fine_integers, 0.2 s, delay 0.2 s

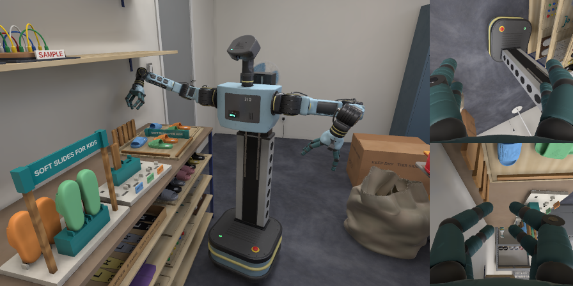R 225 -661 248, 60 16 -78, -26 96 0, 20, tips 19 -18 131, 19 18 131, -19 18 131, -19 -18 131. L 241 413 138, -13 -37 -92, 6 -93 36, 112, tips 19 66 131, 19 -66 131, -19 -66 131, -19 66 131. Base. Camera 1295 509 594, -81 -46 -37, -49 87 -2
22529,-66123,24782,-3289,24525,1151,1995,1861,-1810,13084,1857,1805,13134,-1857,1825,13132,-1857,-1836,13092,24138,41262,13796,27600,541,-2030,11170,1856,6610,13104,1857,-6607,13105,-1857,-6607,13105,-1857,6614,13101,0,0,0

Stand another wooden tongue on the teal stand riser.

14742,-73436,19350,-3545,24586,1251,1981,1861,-1840,13092,1857,1845,13131,-1857,1850,13129,-1857,-1823,13085,24152,41257,13808,27611,542,-2040,11170,1856,6610,13104,1857,-6607,13105,-1857,-6607,13105,-1857,6614,13101,-26,-10,0
